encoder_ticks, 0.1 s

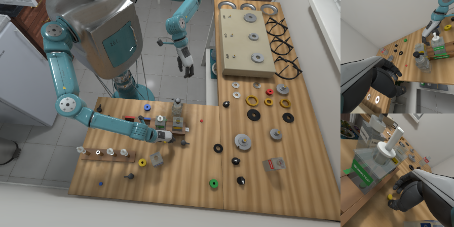R joints 74 40 -82 66 89 -41 -20, 617 -240 36, 0 0 -100, 77 64 0, 30, tips 15 24 125, 24 69 125, 6 69 125. L joints 96 31 -86 110 58 -76 64, 512 61 217, -1 0 -100, -96 29 1, 28, tips 15 -25 124, 24 -68 126, 6 -69 126. Torso joints 318. Base. Camera 786 -422 893, -25 34 -90, 80 61 1
2885,2503,1116,2801,3055,1583,1819,30,15,24,125,24,69,125,6,69,125,3138,2404,1071,3297,2709,1179,2782,28,15,-25,124,24,-68,126,6,-69,126,318,0,0,2048

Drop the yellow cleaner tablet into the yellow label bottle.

2863,2489,1121,2774,3058,1600,1797,21,15,30,125,24,65,125,6,65,125,3138,2404,1071,3297,2709,1179,2782,28,15,-25,124,24,-68,126,6,-69,126,318,0,0,2048
